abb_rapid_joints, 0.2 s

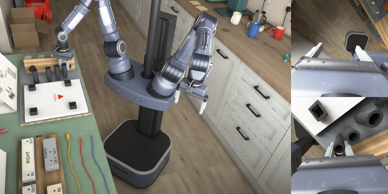R joints -5 3 -47 121 -18 44 -53, 269 -427 923, 0 -1 -100, 38 -92 1, 32. L joints 16 0 -3 89 -19 84 -19, 356 416 1114, 0 0 -100, 0 -100 0, 110. Torso joints 501. Base. Camera 1268 657 1879, -69 -35 -63, -51 85 9
T_ROB_R: MoveAbsJ [-4.9,3.3,-47.0,121.2,-18.3,44.1,-52.6], vmax, fine, tool0;
T_ROB_R: g_MoveTo 31.5;
T_ROB_L: MoveAbsJ [16.1,0.1,-3.3,89.1,-19.0,84.3,-18.5], vmax, fine, tool0;
T_ROB_L: g_MoveTo 110.0;
Set_torso [500.6];
Set_base [0.0,0.0,0.0];

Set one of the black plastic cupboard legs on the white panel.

T_ROB_R: g_MoveTo 20.1;
Set_base [0.0,0.1,0.0];
